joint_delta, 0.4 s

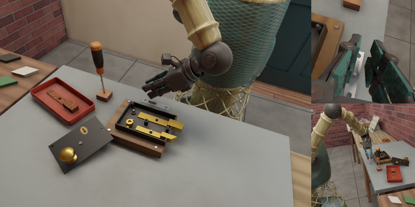R joints 142 10 45 114 -66 -91 -25, 617 -105 66, 10 -70 -71, -99 -14 0, 18. Torso joints 434. Camera 1107 143 540, -65 -30 -70, -49 87 8

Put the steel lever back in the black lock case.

R480492492505491515523500 T499
